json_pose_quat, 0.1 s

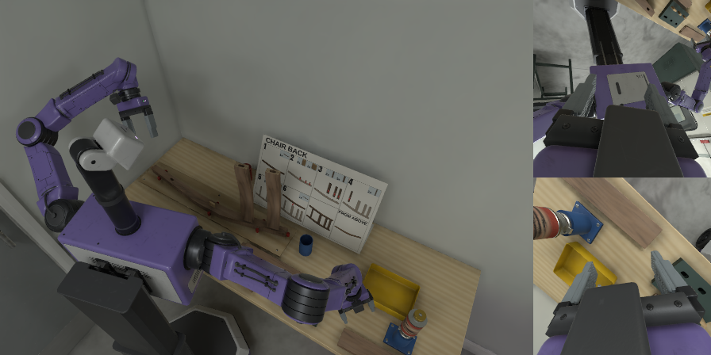R 153 -665 171, -8 -33 -94, -56 80 -23, 89. L 377 138 594, -47 -35 -81, 9 -93 35, 80. Base. Camera -341 -524 1381, 62 20 -76, 28 -96 -3
{"right": {"position": [0.153, -0.665, 0.171], "rotation": [0.087, 0.281, -0.944, 0.147], "gripper": 0.089}, "left": {"position": [0.377, 0.138, 0.594], "rotation": [0.183, 0.951, -0.002, -0.248], "gripper": 0.080}, "base": [0.000, 0.000, 0.000]}

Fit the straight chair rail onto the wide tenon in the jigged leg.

{"right": {"position": [0.115, -0.718, 0.141], "rotation": [0.124, 0.463, -0.866, 0.139]}}
